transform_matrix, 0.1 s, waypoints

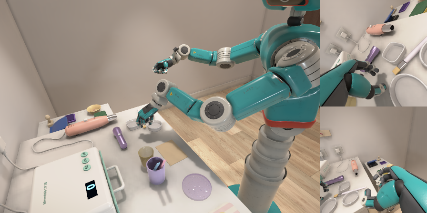R 499 -87 157, 4 86 -50, 100 -5 0, 13, tips 11 15 72, 11 47 73, 4 29 50, -7 26 44, -14 26 39. L 483 141 44, 7 -3 -100, -82 -58 -4, 23, tips 10 -14 82, 16 -47 83, 4 -48 83, -7 -27 44, -14 -25 39. Camera 235 640 459, 30 -80 -52, -95 -31 -6
right matrix: 0.026 0.999 0.037 0.499 0.502 -0.045 0.864 -0.087 0.864 -0.004 -0.503 0.157; gripper: 0.013; thumb: 0.011 0.015 0.072; index: 0.011 0.047 0.073; middle: 0.004 0.029 0.050; ring: -0.007 0.026 0.044; little: -0.014 0.026 0.039
left matrix: 0.574 -0.816 0.069 0.483 -0.816 -0.577 -0.034 0.141 0.068 -0.037 -0.997 0.044; gripper: 0.023; thumb: 0.010 -0.014 0.082; index: 0.016 -0.047 0.083; middle: 0.004 -0.048 0.083; ring: -0.007 -0.027 0.044; little: -0.014 -0.025 0.039

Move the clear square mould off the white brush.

right index: 0.011 0.047 0.072; little: -0.014 0.026 0.040
left matrix: 0.575 -0.817 0.040 0.495 -0.816 -0.576 -0.042 0.121 0.058 -0.009 -0.998 0.042; gripper: 0.018; thumb: 0.010 -0.015 0.082; index: 0.016 -0.045 0.083; middle: 0.004 -0.046 0.083; ring: -0.007 -0.027 0.043; little: -0.015 -0.026 0.040
